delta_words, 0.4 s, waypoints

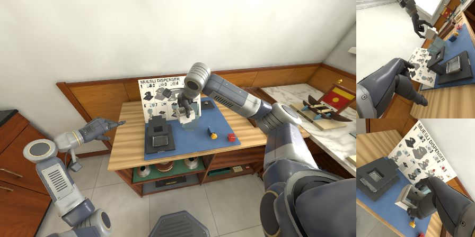R 35 397 438, 13 99 -9, -34 13 93, 53, tips 16 14 124, 23 82 125, 6 82 125, -10 43 56, -22 42 51. L -297 443 356, 22 76 61, -70 56 -45, 69, tips 15 10 124, 15 -103 125, 6 -44 74, -10 -40 66, -21 -39 59. Base. Camera 654, 0 71 70, 100 0 0

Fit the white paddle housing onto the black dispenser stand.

R left 109 down 25 near 10 tipnear 1 cw 9 tipright 2 close 14t501523496i499488499m500487498r500500500l501499501 L left 1 close 1t500500501i500500500m500500500r500500500l500500500 B500500500
